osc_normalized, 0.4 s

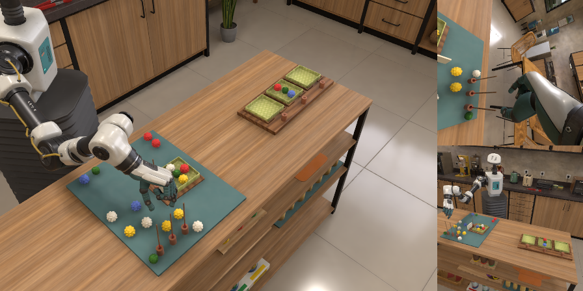R 609 -555 212, 13 -40 -91, 95 30 0, 23, tips 15 20 124, 15 73 125, 6 44 74, -10 40 66, -21 39 59. Base. Camera 823 -1201 1095, -7 70 -71, 100 9 0

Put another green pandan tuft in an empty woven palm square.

[-0.036, -0.063, -0.026, 0.127, 0.030, -0.269, 0.52, 0.000, 0.000, 0.000, 0.000, 0.000, 0.000, 0.000, 0.000, 0.000, 0.000, 0.000, 0.000, 0.000, 0.000, 0.000, 0.000, 0.000, 0.000]
